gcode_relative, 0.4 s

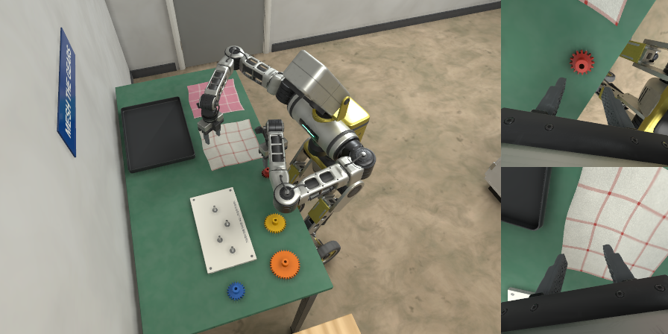R 379 -316 103, 0 0 -100, -95 -31 0, 56. L 226 -65 101, 0 0 -100, -100 -1 0, 56. Base. Camera 758 657 1259, -30 -52 -80, -86 51 0

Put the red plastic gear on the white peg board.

T1 G91 G1 X0.8 Y0.4 Z-0.4
M100 (base) 9.1 -0.1 -3.8
